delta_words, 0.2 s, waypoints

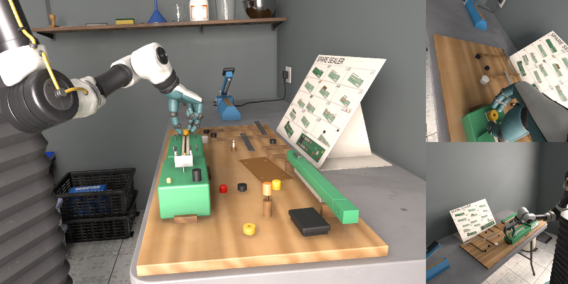R -87 225 956, 1 100 -1, 72 0 69, 24, tips 15 27 124, 24 66 125, 6 67 125, -10 40 64, -21 39 58. Base. Camera 315, -1 27 96, 100 5 0

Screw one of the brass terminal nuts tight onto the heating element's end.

R away 1 ccw 27 open 1t500500500m500500500r500500501l500500500 B500500500
